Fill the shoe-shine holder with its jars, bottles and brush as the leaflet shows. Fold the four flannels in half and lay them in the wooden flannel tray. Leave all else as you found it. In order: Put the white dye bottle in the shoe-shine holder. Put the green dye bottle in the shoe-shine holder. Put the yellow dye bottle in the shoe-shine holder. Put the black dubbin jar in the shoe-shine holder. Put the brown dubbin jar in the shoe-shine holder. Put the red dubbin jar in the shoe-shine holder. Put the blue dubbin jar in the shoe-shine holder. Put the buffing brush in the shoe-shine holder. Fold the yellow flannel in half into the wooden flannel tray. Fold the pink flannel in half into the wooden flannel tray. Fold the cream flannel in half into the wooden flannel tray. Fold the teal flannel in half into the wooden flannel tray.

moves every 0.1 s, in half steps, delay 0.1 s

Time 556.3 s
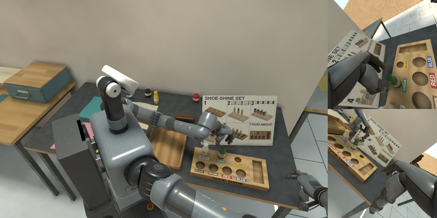C542 R624709352501598518508482598096t517487622i529606623m506607625r482607621e544650293 L568714423502600499409501457045t517484624i526423625m506423625r487460567e479707462

L442480555i500499500
L442492553500500503500m500499500
L441500548
L439502547t500501500i500499500
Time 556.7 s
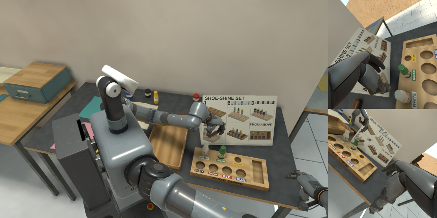C542 R624709352501598518508482598096t517487622i529606623m506607625r482607621e544650293 L557709434501600500409500457046t516484624i526422625m506422625r487460567e471709469

L438500548
L438500548
L441500551
L444500551501498501500t500501500i500499500m500499500e435502526
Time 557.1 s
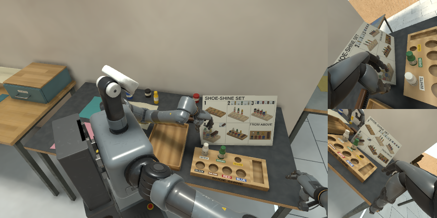C542 R624709352501598518508482598096t517487622i529606623m506607625r482607621e544650293 L544709445500600500409500457048t516485624i526421625m506421625r487460567e458712475

L445500553501496501500e434500524
L447500554
L448500555500496500500
L449500557
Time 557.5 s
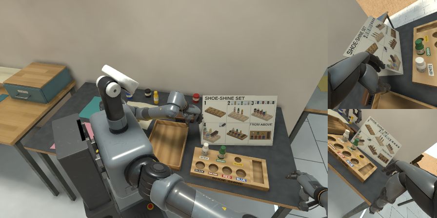C542 R624709352501598518508482598096t517487622i529606623m506607625r482607621e544650293 L532709456500600500410500456049t516486624i526421625m506420625r487460567e443713479

L451498558500496500500e441514489
L455498560t500501500i500499500m500499500e464544442
L458498562501496501500e487558414
L459498564501494501500e495546422
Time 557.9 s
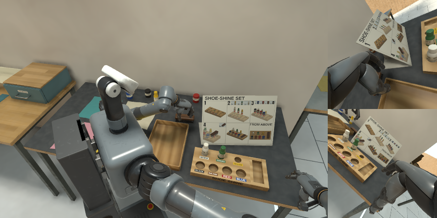C542 R624709352501598518508482598096t517487622i529606623m506607625r482607621e544650293 L521709469501600499411500454049t516486624i527420625m506420625r487460567e431718475

L461500565501494501500e491524452
L462500567501494501500e483508480
L462498567501494501500e479500499
L464496568501494501500
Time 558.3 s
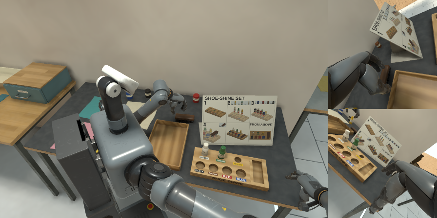C542 R624709352501598518508482598096t517487622i529606623m506607625r482607621e544650293 L512709483500600500413500450051t516487624i527420625m506420625r487460567e428724463

L464496568500494500500
L466498568501494499500t501501500i500499500
L464498568
L464498568501494501500
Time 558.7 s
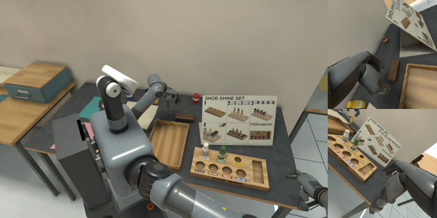C542 R624709352501598518508482598096t517487622i529606623m506607625r482607621e544650293 L504708498500600500415500447051t516487624i527420625m506419625r487460567e424723464

L464500568
L462500569500494500500
L462500569500494500500
L462500569501494501500
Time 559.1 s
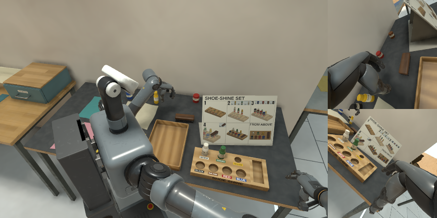C542 R624709352501598518508482598096t517487622i529606623m506607625r482607621e544650293 L496708513500600499417500444052t517487624i527419625m506419625r487460567e421722466

L464500571503494500500
L462500572501494499500
L462500569500494500500
L464500568500494500500
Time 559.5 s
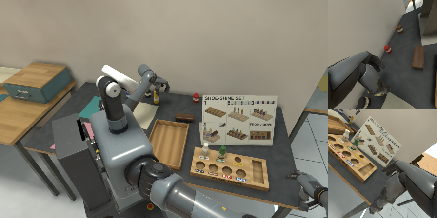C542 R624709352501598518508482598096t517487622i529606623m506607625r482607621e544650293 L488708528500600500420500440052t517487624i527419625m506419625r487460567e420720470

L466498568501494501500
L468500567501494501500
L468502564
L471506558501496499500
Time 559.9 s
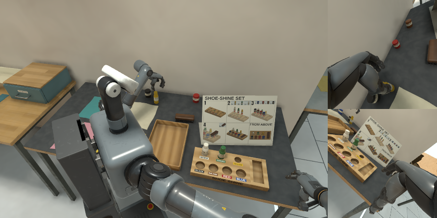C542 R624709352501598518508482598096t517487622i529606623m506607625r482607621e544650293 L480708543500600500422500437052t517487624i527419625m506419625r487460567e419716475

L479522547
L485540533
L493542516
L499534504
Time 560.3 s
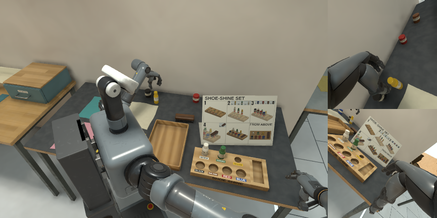C542 R624709352501598518508482598096t517487622i529606623m506607625r482607621e544650293 L475713553500600500423500436052t517487624i527419625m506419625r487460567e418715476

L501520499
hold
hold
hold
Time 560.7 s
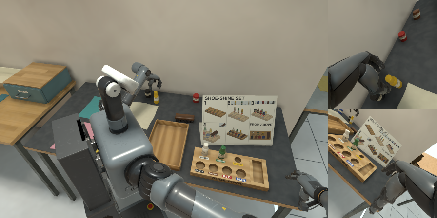C542 R624709352501598518508482598096t517487622i529606623m506607625r482607621e544650293 L475718554500600500423500436052t517487624i527419625m506419625r487460567e417716474

L500516500
L501534499t500498500i500502500m500502500
L501544499t500496500r500500499
L501542499t500498500i500502500m500502500r500499500
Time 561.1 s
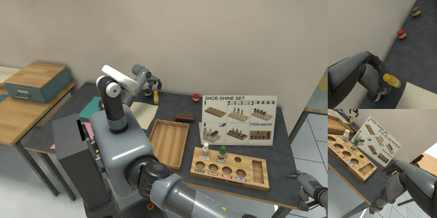C542 R624709352501598518508482598096t517487622i529606623m506607625r482607621e544650293 L475722554500600500423500436051t517487624i527420625m506420625r487460567e417717473

L500532500t500499500
L500520500t500494499i500504499m500504499r500500499
L500508500t500499500i500501500m500501500r500501500
L500502500t500494499i500504499m500503499r500500499
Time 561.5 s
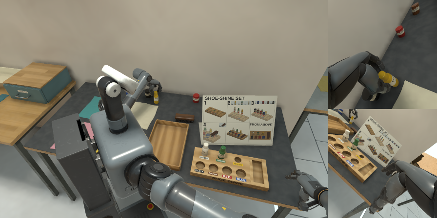C542 R624709352501598518508482598096t517487622i529606623m506607625r482607621e544650293 L476728554500600500423500436043t517483623i526423625m506423624r487460566e416719470

Lt500501500i500501500m500500501r500500501
Lt500497500i500502500m500502500r500499500
Lt500500501r500500501
Lt500497501i500504501m500505500
Lt500496500i500505500m500505500
Lt500495500i500505500m500505500
Lt499495500i499506500m500505500
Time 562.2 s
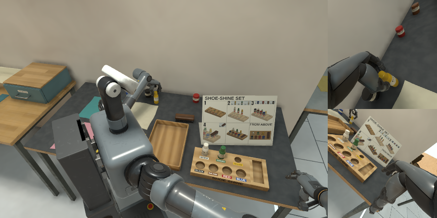C542 R624709352501598518508482598096t517487622i529606623m506607625r482607621e544650293 L476728554500600500423500436035t517479624i526427625m506428625r487460567e416719470

Li499505500m500505500
Lt500496500i499506500m500505500
Lt500495500i499506500m500505500
Lt500495500i499506500m500505500
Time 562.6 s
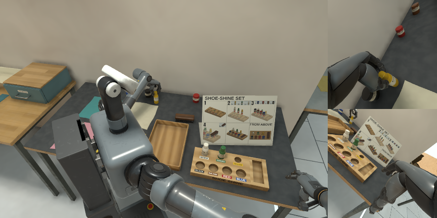C542 R624709352501598518508482598096t517487622i529606623m506607625r482607621e544650293 L476728554500600500423500436024t517474624i525434625m506434625r487460567e416719470

Lt500500499i500502500m500505500
Lt501495499i500503499m500502499r500500499
Lt501489497i500505498m500503498r500500497
Lt501486497m500503498
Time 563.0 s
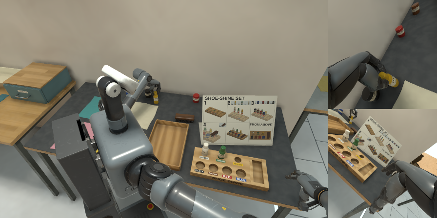C542 R624709352501598518508482598096t517487622i529606623m506607625r482607621e544650293 L476728554500600500423500436020t517474624i525437625m506437625r487460567e416719470

Li500505498r500500497
Li499507498m500506498r500500497
Lr500500497
Lt502488497r500500497
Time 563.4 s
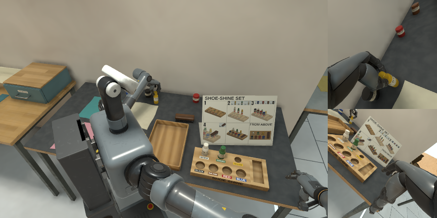C542 R624709352501598518508482598096t517487622i529606623m506607625r482607621e544650293 L476729554500600500423500436018t516471624i525437625m506436625r487460563e416719470

hold
L500488500t502487497r500500497
L500466500
L501448496t501486496i499508498r500499497
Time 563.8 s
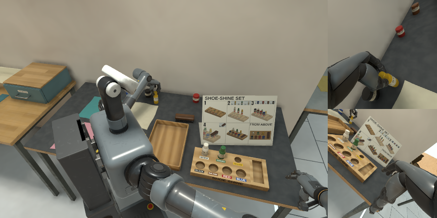C542 R624709352501598518508482598096t517487622i529606623m506607625r482607621e544650293 L476728554500600500423500436018t517471624i525437625m506437625r487460560e416719470

L504444490t501487496
L514448477500502500500
L530456459499504501500r500499499
L544466442499506501500
